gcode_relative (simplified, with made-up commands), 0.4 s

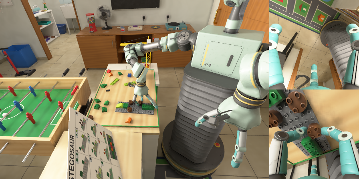R 339 -329 39, 0 1 -100, -90 44 0, 91, tips 0 -24 147, 20 13 147, -98 56 127. L 530 137 305, 0 0 -100, 0 -100 0, 142, tips 0 82 147, 71 -41 147, -71 -41 147. Base. Camera 894 92 708, -59 -51 -62, -62 78 -5

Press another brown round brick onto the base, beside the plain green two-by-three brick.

T1 G91 G1 X0.0 Y0.0 Z-0.3 A0.0 B0.0 C0.0 S108.5
T1 M100 (thumb) 0.0 -19.6 0.5
T1 M100 (index) 15.0 13.4 2.4
